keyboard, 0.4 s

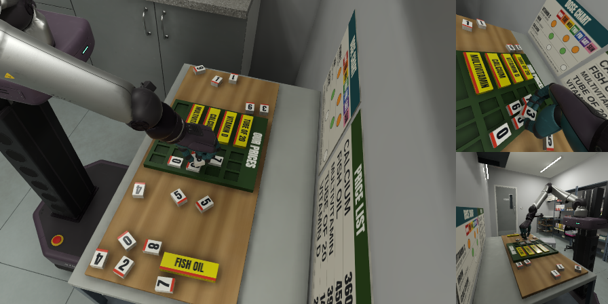R -32 610 450, -1 100 -1, 94 1 35, 21, tips 15 29 124, 24 65 125, 6 66 125, -10 43 56, -22 42 51. Base. Camera 682, 6 79 61, 100 -7 0

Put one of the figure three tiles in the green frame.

> a26 w42 q31 x15
